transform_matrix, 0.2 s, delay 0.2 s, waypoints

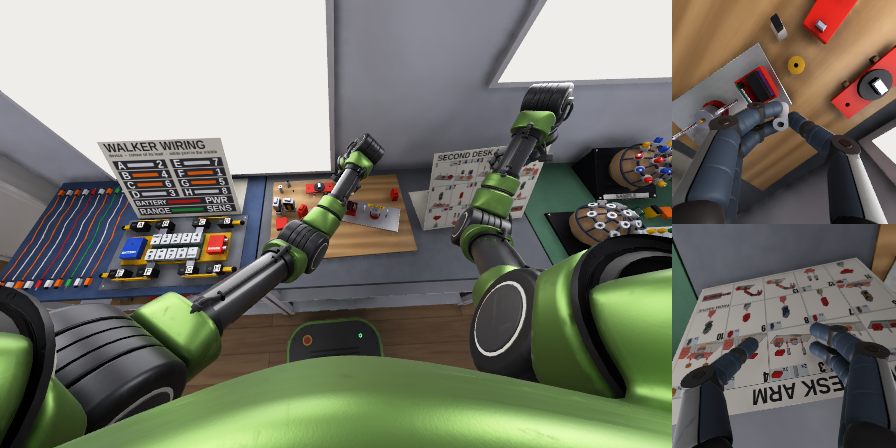R 571 -602 974, 1 5 -100, 2 100 6, 57, tips 0 -38 145, 12 36 146, -12 36 146. L 640 -95 826, -8 1 -100, 79 62 -5, 4, tips 0 11 144, 12 -10 146, -12 -10 146. Base. Camera 101 -8 1522, 49 -4 -87, -8 -100 0
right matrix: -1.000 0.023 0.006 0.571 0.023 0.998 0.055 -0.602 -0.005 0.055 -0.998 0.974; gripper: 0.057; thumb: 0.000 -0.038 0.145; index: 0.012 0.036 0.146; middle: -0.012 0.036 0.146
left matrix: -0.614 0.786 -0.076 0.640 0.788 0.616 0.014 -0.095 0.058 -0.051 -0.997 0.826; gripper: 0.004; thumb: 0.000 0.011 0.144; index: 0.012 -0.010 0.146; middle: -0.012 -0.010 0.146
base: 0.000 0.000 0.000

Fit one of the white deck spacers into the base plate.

right matrix: -1.000 0.022 -0.004 0.571 0.022 0.999 0.048 -0.601 0.005 0.048 -0.999 0.974
left matrix: -0.235 0.971 -0.052 0.557 0.972 0.235 -0.002 -0.239 0.010 -0.051 -0.999 0.851; gripper: 0.000; thumb: 0.000 0.004 0.141; index: 0.012 -0.004 0.143; middle: -0.012 -0.004 0.143
base: 0.000 0.000 -0.001
